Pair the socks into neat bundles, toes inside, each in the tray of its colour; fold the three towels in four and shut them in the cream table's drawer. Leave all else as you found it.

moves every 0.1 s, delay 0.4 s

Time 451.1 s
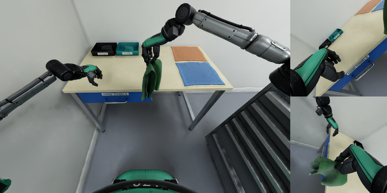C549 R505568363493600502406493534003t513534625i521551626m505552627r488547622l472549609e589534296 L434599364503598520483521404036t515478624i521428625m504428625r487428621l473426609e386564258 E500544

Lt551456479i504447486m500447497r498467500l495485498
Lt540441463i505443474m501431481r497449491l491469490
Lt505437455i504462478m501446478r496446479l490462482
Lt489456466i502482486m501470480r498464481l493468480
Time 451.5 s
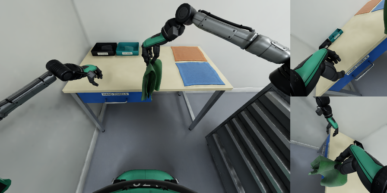C549 R505568363493600502406493534003t513534625i521551626m505552627r488547622l472549609e589534296 L434599364503598520483521404036t521476625i521423626m504426626r487427621l473426609e386564258 E500544

Lt486479485i501494495
Lt493495498i500505503m500499498r500496497
Lt501502502i498526512m500517511r500507505l500501500
Lt505505503i497548510m500543515r502530512l502516509
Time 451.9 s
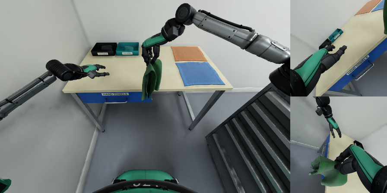C549 R505568363493600502406493534003t513534625i521551626m505552627r488547622l472549609e589534296 L434599364503598520483521404034t569408582i526363603m504355610r484370610l463391598e386564258 E500544

Lt508506503i497548499m500554507r503549507l505536511
Lt503503502i498532494m500544497r503548498l506542502
Lt502503503m500524494r502531491l504532495
Lt500501502i500505497m500509497l502517494
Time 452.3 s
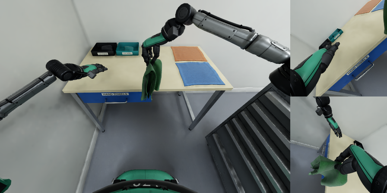C549 R505568363493600502406493534003t513534625i521551626m505552627r488547622l472549609e589534296 L434599364503598520483521404015t559398576i525377610m504359612r483365607l461381589e386564258 E500544

Lt501502501m500505497
Ll501504498
L501503498501499500500
L502508496503498500500
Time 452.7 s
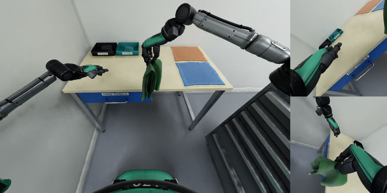C549 R505568363493600502406493534003t513534625i521551626m505552627r488547622l472549609e589534296 L434599364503598520483521404000t564403579i523418607m505412614r487419607l468426593e386564258 E500544

L503516492506497499500
L505521490508496499500
L506527487510496499500
L507530487511495499500
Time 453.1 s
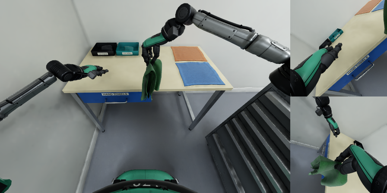C549 R505568363493600502406493534003t513534625i521551626m505552627r488547622l472549609e589534296 L434600364503598521484521404000t564404579i523420605m505416611r487421606l469431591e385565258 E500544

L508533486511494499500
L509533488511494499500
L509533490512494499500
L508534492512494499500
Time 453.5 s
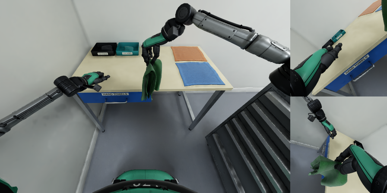C549 R505568363493600502406493534003t513534625i521551626m505552627r488547622l472549609e589534296 L436609360503594533489533406000t564404579i523420605m505416611r487421606l469431591e385568252 E500544

L508534493512496500500e531536475
L508534495513498500500e536534475
L508534496513499501500
L508534496513499501500
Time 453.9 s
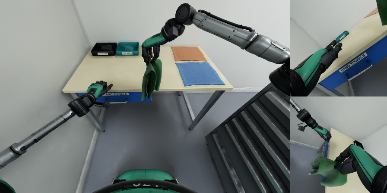C549 R505568363493600502406493534003t513534625i521551626m505552627r488547622l472549609e589534296 L439622357501588547498547412000t564404579i523420605m505416611r487421606l469431591e391580243 E500544

L507528496510500501500e561532474
L505522496508500501500e556523480
L504517497506500501500e543514489
L504517498505500501500e519506499
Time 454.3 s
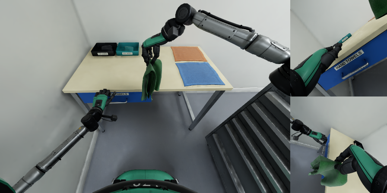C549 R505568363493600502406493534003t513534625i521551626m505552627r488547622l472549609e589534296 L442635356500579562501562421000t564404579i523420605m505416611r487421606l469431591e405594233 E500544

L506518499506500500500e491498510
L506520500508500500500
L505520499509501500500
L504517499507501500500
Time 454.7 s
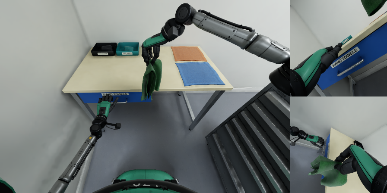C549 R505568363493600502406493534003t513534625i521551626m505552627r488547622l472549609e589534296 L444644355500572570501570428000t564404579i523420605m505416611r487421606l469431591e426604225 E500544

L503510499505500500500
L502504500
L501501500
hold
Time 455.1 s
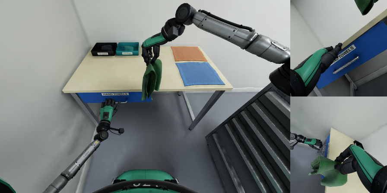C549 R505568363493600502406493534003t513534625i521551626m505552627r488547622l472549609e589534296 L446652354500564577500577436000t564404579i523420605m505416611r487421606l469431591e421603230 E500544

hold
hold
hold
hold
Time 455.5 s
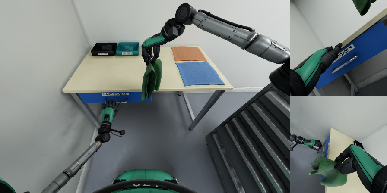C549 R505568363493600502406493534003t513534625i521551626m505552627r488547622l472549609e589534296 L447654354499562579500579438000t564404579i523420605m505416611r487421606l469431591e420602234 E500544

hold
hold
hold
hold
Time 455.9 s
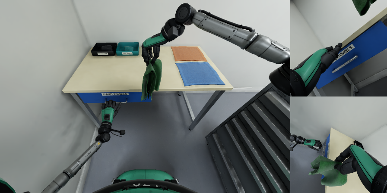C549 R505568363493600502406493534003t513534625i521551626m505552627r488547622l472549609e589534296 L447654354499562579500579438000t564404579i523420605m505416611r487421606l469431591e421602234 E500544

hold
hold
hold
hold
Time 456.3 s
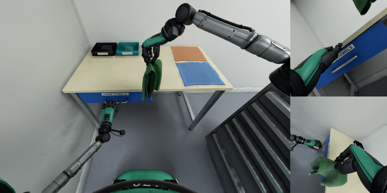C549 R505568363493600502406493534003t513534625i521551626m505552627r488547622l472549609e589534296 L447654354499562579500579438000t564404579i523420605m505416611r487421606l469431591e421602234 E500544

hold
hold
hold
hold
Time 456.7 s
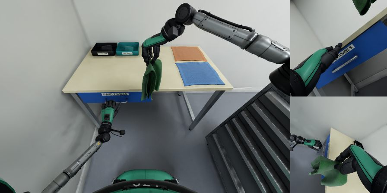C549 R505568363493600502406493534003t513534625i521551626m505552627r488547622l472549609e589534296 L447654354499562579500579438000t564404579i523420605m505416611r487421606l469431591e421602234 E500544

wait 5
Ll498506503
Ll499510497
Ll499510496
Ll501510495
Ll502508494
Ll503507494
Ll503507494
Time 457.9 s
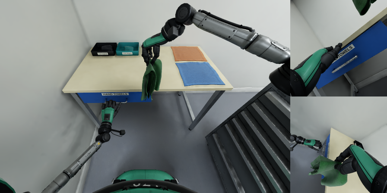C549 R505568363493600502406493534003t513534625i521551626m505552627r488547622l472549609e589534296 L447654354499562579500579438000t564404579i523420605m505416611r487421606l467436592e421602234 E500544

Ll502506493
Ll502506493
Ll502505493
Ll502504493
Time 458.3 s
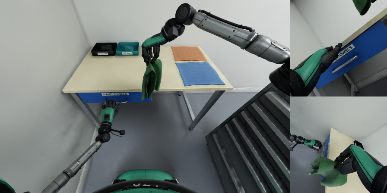C549 R505568363493600502406493534003t513534625i521551626m505552627r488547622l472549609e589534296 L447654354499562579500579438000t564404579i523420605m505416611r487421606l469448584e421602234 E500544

Ll502503493
Ll501503492
L500500501l501502493
L500501503501501500500l501502493
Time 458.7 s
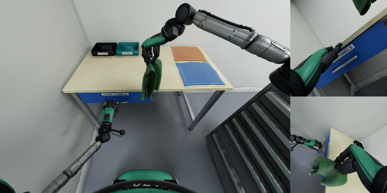C549 R505568363493600502406493534003t513534625i521551626m505552627r488547622l472549609e589534296 L447654354499562579500579438000t564404579i523420605m505416611r487421606l472455575e421602234 E500544

L501502506502501500500l501501493
L501503509503500500500l501502494
L502505512504500500500l501502495
L502506514505500500500l501502496
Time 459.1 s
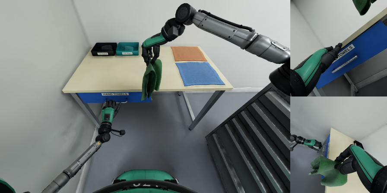C549 R505568363493600502406493534003t513534625i521551626m505552627r488547622l472549609e589534296 L447654355499562579500579438000t564404579i523420605m505416611r487421606l474459566e421602234 E500544

L501507516505500500500l501502496
L501507516505500500500
L501507516505500500500
L501508515504500500500
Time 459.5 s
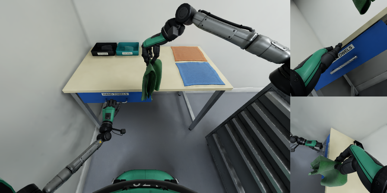C549 R505568363493600502406493534003t513534625i521551626m505552627r488547622l472549609e589534296 L447655358500559581500581441000t564404579i523420605m505416611r487421606l475461558e421602239 E500544

L501507515503500500500
L501507515
L501507515
L501507513
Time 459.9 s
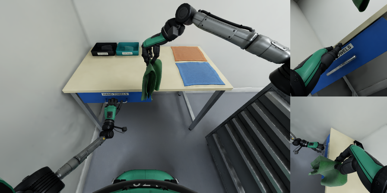C549 R505568363493600502406493534003t513534625i521551626m505552627r488547622l472549609e589534296 L447658365499553585500585447000t564404579i523420605m505416611r487421606l476463554e426601250 E500544

L501505510
L500504507
L500502505
hold
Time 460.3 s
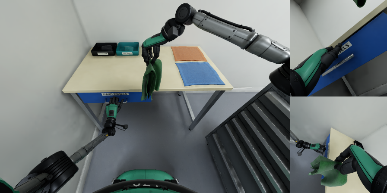C549 R505568363493600502406493534003t513534625i521551626m505552627r488547622l472549609e589534296 L447661371499550587500587450000t564404579i523420605m505416611r487421606l476463554e433599260 E500544

hold
hold
hold
R500498500 L500502500500501500500e500500502
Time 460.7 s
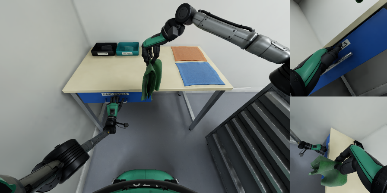C549 R505568363493600502406493534003t513534625i521551626m505552627r488547622l472549609e589534296 L447663374499550587500587450000t564404579i523420605m505416611r487421606l476463554e440596268 E500544

Re501503501 L500506500e497505502
Re501506502 L500511500e491511501
Re502509503 L499514500e487516500
R500499500e501509504 L500514501e486517500
Re501508503 L500511501e487513500
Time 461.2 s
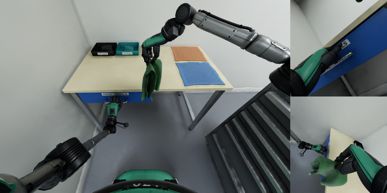C549 R505568363493600502406493534003t513534625i521551626m505552627r488547622l472549609e589534296 L447663374499550587500587450000t564404579i523420605m505416611r487421606l476463554e441596269 E500544

R500499499 Le490507501
L500499501
R500499499
hold
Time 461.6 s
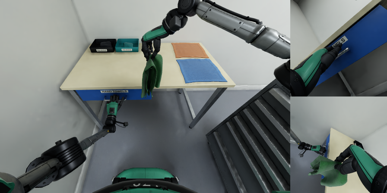C550 R505563361493600502406493534003t513534625i521551626m505552627r488547622l472549609e589532295 L447663372500550586500586450000t564404579i523420605m505416611r487421606l476463554e437596267 E500544

hold
hold
hold
L500499498
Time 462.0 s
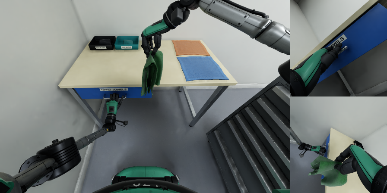C551 R505560360493600502406493534003t513534625i521550626m505552627r488547622l472549609e589531295 L447662372500550586500586450000t564404579i523420605m505416611r487421606l476463554e434595267 E500544

L500499496
L499500493
L499500491
L500501489501499500500
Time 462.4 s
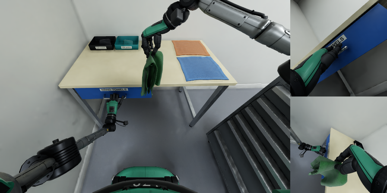C551 R505560360493600502406493534003t513534625i521550626m505552627r488547622l472549609e589531295 L447662372500550586500586450000t564404579i523420605m505416611r487421606l476463554e434595267 E500544

L500500486
L500499482r500502499
L500499479
L500499479
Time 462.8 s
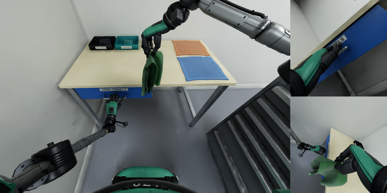C551 R505560360493600502406493534003t513534625i521550626m505552627r488547622l472549609e589531295 L447662369500551586500586449000t564404579i523417606m505416611r487420607l476463554e431596264 E500544

L499499479
L499499481
L499499482
L499499484
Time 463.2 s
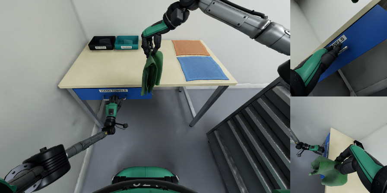C551 R505561360493600502406493534003t513534625i521550626m505552627r488547622l472549609e589531294 L447662365499552586500586448000t564404579i523415607m505416611r487418607l476463554e427596260 E500544

L499499486
hold
hold
hold
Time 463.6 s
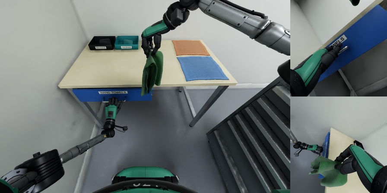C551 R505561360493600502406493534003t513534625i521550626m505552627r488547622l472549609e589531294 L447662361499552586500586448000t564404579i523415607m505416611r487418607l476463554e423597257 E500544

hold
hold
hold
hold
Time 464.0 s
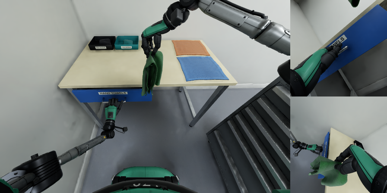C551 R505561360493600502406493534003t513534625i521550626m505552627r488547622l472549609e589531294 L447662360499552586500586448000t564404579i524415607m505416611r487419607l476463554e422597256 E500544

hold
hold
hold
hold
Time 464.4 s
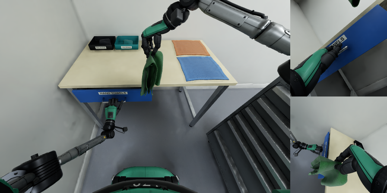C551 R505561360493600502406493534003t512534625i521550626m505553627r488547622l472549609e589531294 L447662360499552586500586448000t564404579i524415607m505416611r487419607l476463554e422597256 E500544

L499499491
L499499489
L499499486
L499499481
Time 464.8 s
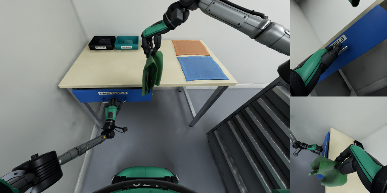C551 R505561360493600502406493534003t512534625i521550626m505553628r488547622l472549609e589531294 L447662360499552586500586448000t564404579i524415607m505416611r487419607l476463554e422597256 E500544

L499499477
L499499474
L499499472
L498500471
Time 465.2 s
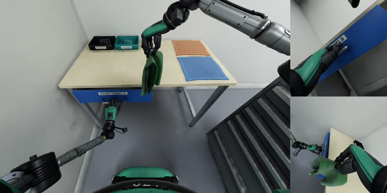C551 R505561360493600502406493534003t512534625i521550626m505553628r488547622l472549609e589531294 L447662359499552586500586448000t564404579i524415607m505416611r487419607l476463554e422597255 E500544

L498499471
L498499471
L498499471
L498499471
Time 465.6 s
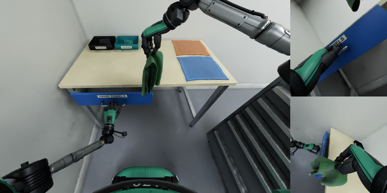C551 R505561360493600502406493534003t512534625i521550626m505553628r488547622l472549609e589531294 L447662352499552585500585448000t564404579i524415607m505416611r487418607l476463554e418597250 E500544

L498500470
L498500470
L498499470
L498499471
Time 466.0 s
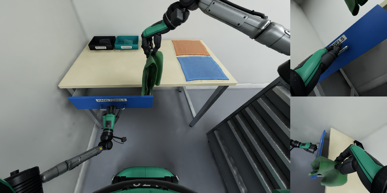C551 R505561360493600502406493534003t512534625i521550626m505553628r488547622l472549609e589531294 L447662344499552585500585448000t564404579i524415607m505416611r487418607l476463554e414597245 E500544

L497500471
L497500471
L497499470i499505498
L497500470
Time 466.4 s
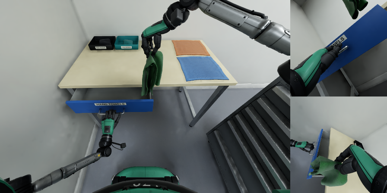C551 R505561360493600502406493534003t512534625i521550626m505553628r488547622l472549609e589531294 L448662336499552585500585448000t564404579i524415607m505416611r487418607l476463554e411597240 E500544

L497500471
L497500473
L497499475
L497500478
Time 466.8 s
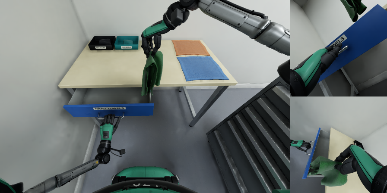C551 R505561360493600502406493534003t512534625i521550626m505553628r488547622l472549609e589531294 L448662328499552585499585448000t564404579i524415607m505416611r487418607l476463554e408596236 E500544

L497500482
hold
L498500489
hold
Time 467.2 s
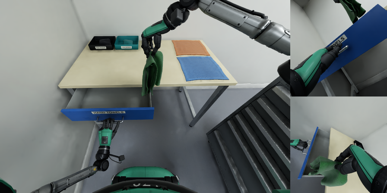C551 R505561360493600502406493534003t512534625i521550626m505553628r488547622l472549609e589531294 L448662321499552585499585448000t564404579i524415607m505416611r487418607l476463554e406595232 E500544

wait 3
L498500488
L498500484
L498500481
L498499481
L497499481
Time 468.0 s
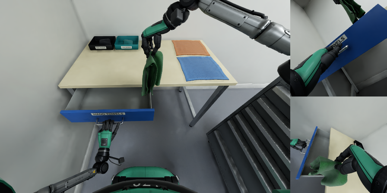C551 R505561360493600502406493534003t512534625i521550626m505553628r488547622l472549609e589531294 L448662319499552586499586448000t564404579i524415607m505416611r487418607l476463554e406595231 E500544

L497500481
L497500481503499499500
L498500482
hold
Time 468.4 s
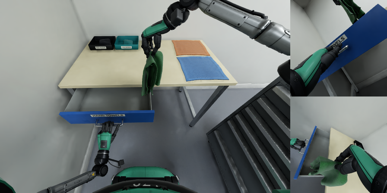C551 R505561360493600502406493534003t512534625i521550626m505553628r488547622l472549609e589531295 L448662316499552585499585448000t564404579i524415607m505416611r487418607l476463554e405594229 E500544

hold
hold
L497500488
L497500484
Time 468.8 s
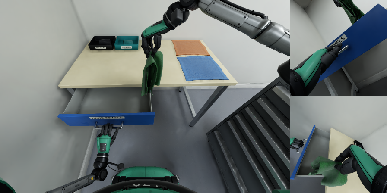C551 R505561360493600502406493534003t512534625i521550626m505553628r488547622l472549609e589531294 L448662312499552586500586448000t564404579i524415607m505416611r487418607l476463554e405594227 E500544

L497500481
L497500481
L497500481
L498500481
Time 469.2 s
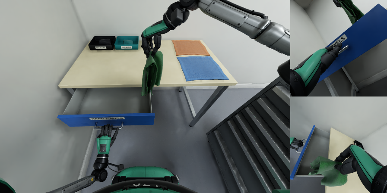C551 R505561360493600502406493534003t512534625i521550626m505553628r488547622l472549609e589531294 L448662311499551586500586449000t564404579i524415607m505416611r487418607l476463554e405594227 E500544

L498500481
L498500482
L498499485
hold
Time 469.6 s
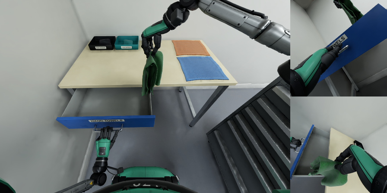C551 R505561360493600502406493534003t512534625i521550626m505553628r488547622l472549609e589531295 L448662308499552586500586448000t564404579i524415607m505416611r488418607l476463554e404593226 E500544

L497500491
hold
hold
L498500488
